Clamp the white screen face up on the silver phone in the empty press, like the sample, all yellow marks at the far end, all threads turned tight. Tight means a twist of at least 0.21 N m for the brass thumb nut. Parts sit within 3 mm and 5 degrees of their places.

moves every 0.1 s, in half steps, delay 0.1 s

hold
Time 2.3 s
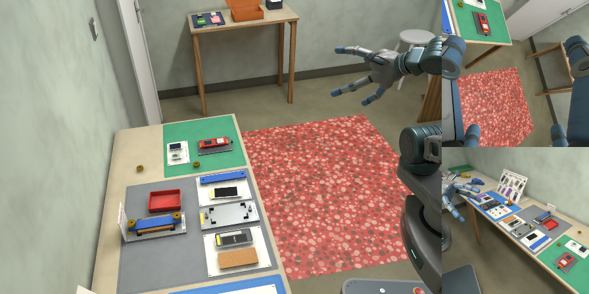C539 R593640497449552568572483567161t500407658i593500658m500593658r407500658e643647404

Ri503500499r497500499
Ri511500495r489500495
Ri518500490r482500490
Ri521500487r479500487
hold
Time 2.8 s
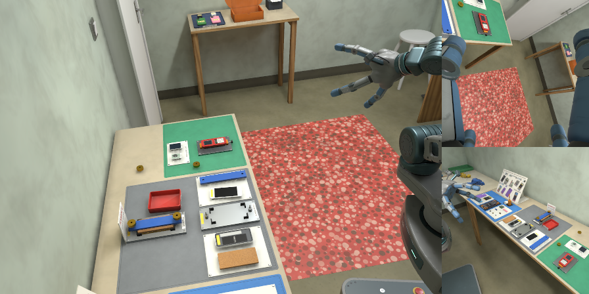C539 R593640497449552568572483567161t500407658i609500649m500593658r391500649e643647404

Ri512500491r488500491
Ri509500493r491500493
Ri507500494r493500494
Rt500501500i502500498m500499500r498500498
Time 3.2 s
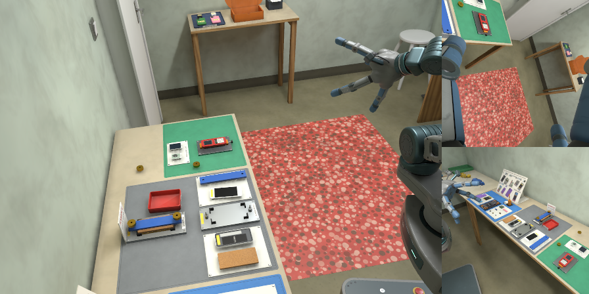C539 R593640497449552568572483567161t500407658i622500640m500593658r378500640e643647404

Rt500505500i499500501m500500499r511500509
Rt500525507i496500503m500486505
Rt500525506m500486505r512500509
Rt500525504i498500501m500486504r513500508
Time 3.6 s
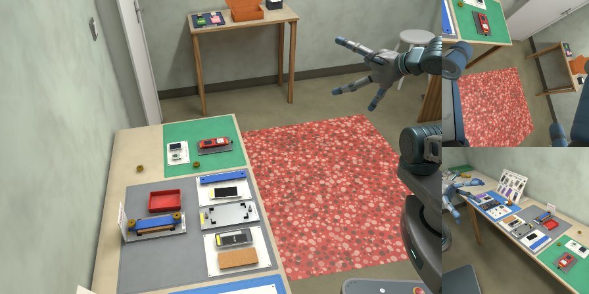C539 R593640497449552568572483567146t500422662i621500641m500587660r386500647e643647404

Rt500515500i499500501m500487503r513500508
Rt500512499m500489502r513500507
Rt500510498m500491501r514500507
Rt500509497m500493500r514500506
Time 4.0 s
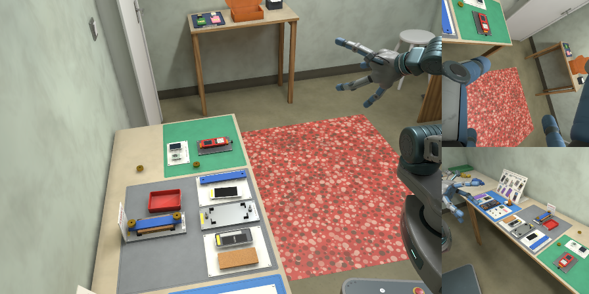C539 R593640497449552568572483567106t500446663i619500642m500570664r403500657e643647404

Rt500509497m500494500r514500505
Rt500509497m500494500r514500505
Rt500507497m500494500r514500504
Rr515500503
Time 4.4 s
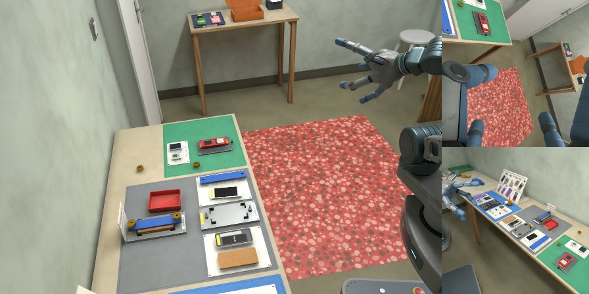C539 R593640497449552568572483567089t500456659i619500642m500564664r418500662e643647404

Rt500502499m500496499r515500503
Rm500496499r515500502 B500500499
Rm500496499r515500501 B501500493
Rm500496499r515500501 B501500483
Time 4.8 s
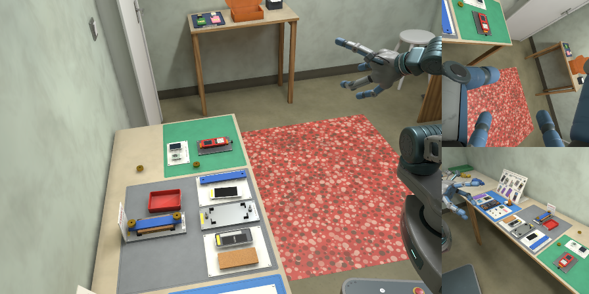C539 R593640498449552568573483567080t500459658i619500642m500558663r438500666e643647405

Rm500496499r515500500 B502500471
Rm500496499r515500499 B503500460
R501500502m500496499r515500499 B504500450
Rm500496499r515500498 B505500442
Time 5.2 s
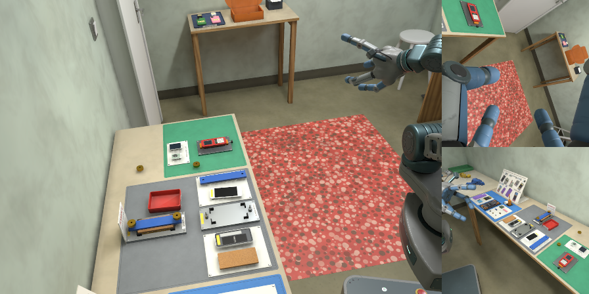C539 R601640506458552574580483558076t500459658i619500642m500553661r456500665e640647407

Rm500496499r514500498 B506500435
R500500500m500496499r514500497 B506500429
Rm500496498r514500496 B506500425
R503500501m500496498r514500496 B507500422
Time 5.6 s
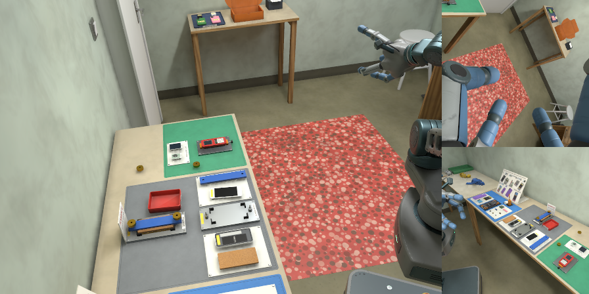C539 R616640517471553580589483543072t500459658i619500642m500549660r471500663e637647412

Rm500496498r514500495 B507500421
Rm500496498r513500495 B507500422
Rr513500494 B506500425
Rr513500493 B506500429
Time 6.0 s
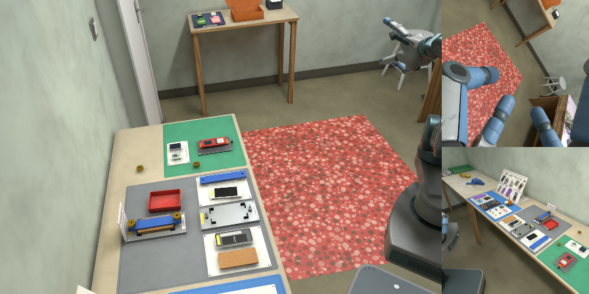C539 R638640526491553585596483521066t500459658i619500642m500544658r487500657e634646420

Rr512500493 B506500435
Rr512500492 B505500442
Rr512500492 B504500451
R498500499r511500492 B503500461
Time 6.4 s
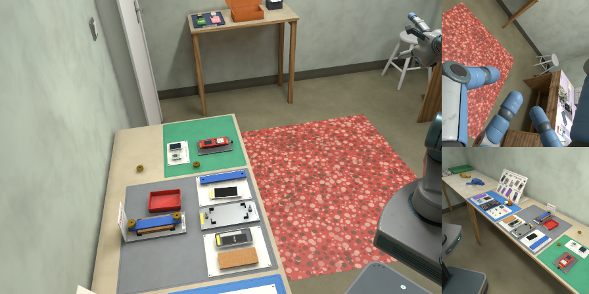C539 R656640530507553585599483502065t500459658i619500642m500543657r502500649e632646427

Rr511500491 B503500472
Rr510500491 B502500483
R498500499r509500491 B502500495
Rr506500492 B506500508
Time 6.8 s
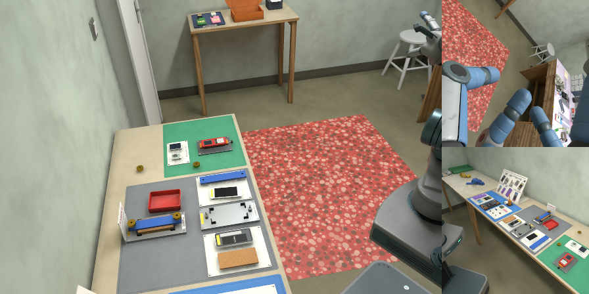C539 R663640531514553584598483494065t500459658i619500642m500543657r516500637e632647430

Rr504500494 B515500522
Rr503500495 B526501535
R495500504r503500495 B536501546
Rr502500495 B544502555
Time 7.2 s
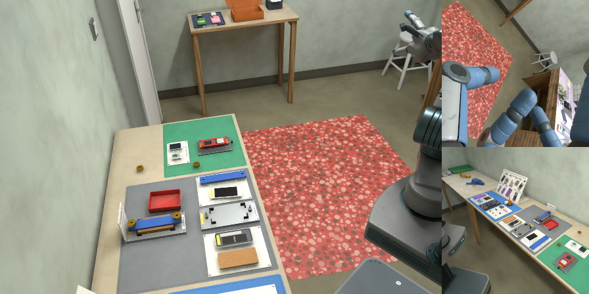C539 R646640539505552585599484504065t500459658i619500642m500543657r521500630e624647435

Rr502500495 B550503564
Rr501500496 B555503570
Rr501500496 B557504572
Rr501500496 B558504574
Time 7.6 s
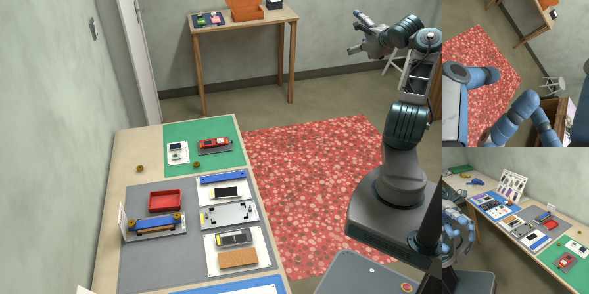C539 R606640551488553584596483524065t500459658i619500642m500543657r523500625e606647445

Rr501500496 B557504573
Rr501500495 B553503566
Rr501500495 B548503560
Rr501500495 B541502552
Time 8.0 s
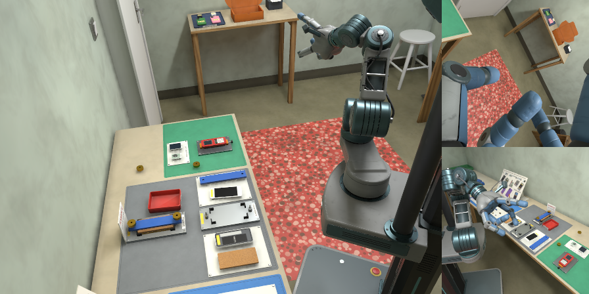C539 R568640554472553580589483542065t500459658i619500642m500543657r524500620e591647450

Rr501500495 B533502542
Rr500500495 B523501529
Rr500500496 B513501515
R504500500r500500496
